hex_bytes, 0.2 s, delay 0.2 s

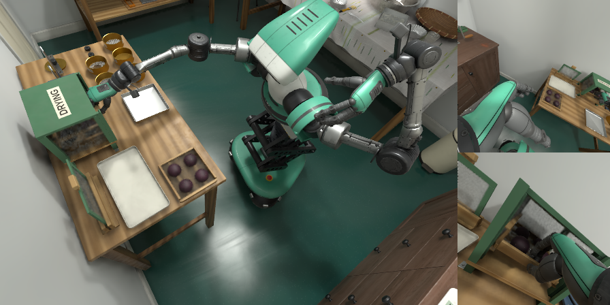R -471 783 612, -39 88 -27, -73 -47 -49, 4, tips 15 36 123, 23 55 125, 6 56 125, -10 40 61, -21 40 55. L 296 459 451, -67 63 39, 30 -24 92, 96, tips 15 12 123, 21 -106 124, 4 -106 125, -13 -107 122, -28 -104 102. Base. Camera 891, 7 86 50, 100 -8 0

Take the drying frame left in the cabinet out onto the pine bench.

7F380C7EE800800800FFF800800800800800800800800800800800800800800800800800800800800800000800800800800800800800800800800800800800800800800800800
